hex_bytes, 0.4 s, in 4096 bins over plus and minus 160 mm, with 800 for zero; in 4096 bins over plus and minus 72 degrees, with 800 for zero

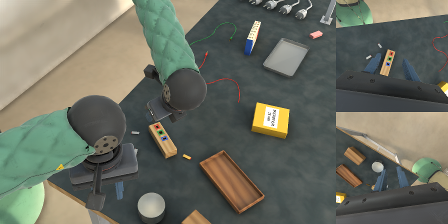R -104 605 339, -2 100 1, -97 -2 -25, 28. L -7 682 626, -25 84 48, 84 -6 55, 59. Camera 811, 1 74 68, 100 -2 0

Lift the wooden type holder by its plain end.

7B077985D7FA7FF428BFA4E87C39017F58B68AE759
